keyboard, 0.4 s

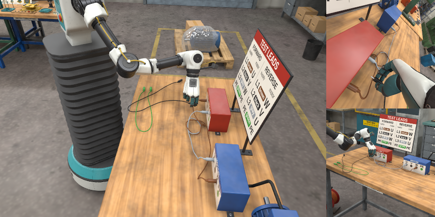R 167 712 983, 1 98 20, -6 20 -98, 9, tips 15 34 124, 24 58 125, 6 58 125, -10 42 56, -22 41 51. Base. Camera 780, 1 61 79, 100 -2 0

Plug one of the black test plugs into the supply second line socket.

> d7 f5 s1 x9
